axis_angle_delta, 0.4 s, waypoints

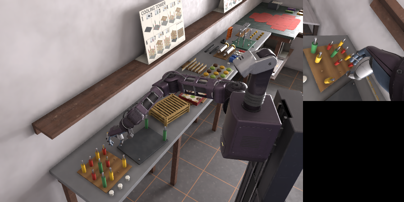R 590 -72 154, 0 0 -100, 100 -1 0, 28, tips 12 19 105, 20 59 106, 5 59 106, -8 33 55, -18 33 50. Base. Camera 308 771 1090, 10 -78 -61, -99 -14 1

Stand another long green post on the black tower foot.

position: 6.8 5.9 -1.6; rotation: -0.04 -0.05 -1.00 6.6; gripper: 2.8; thumb: 0.0 0.0 0.0; index: 0.0 0.0 0.0; middle: 0.0 0.0 0.0; ring: 0.0 0.0 0.0; little: 0.0 0.0 0.0
base: 0.0 0.0 0.0
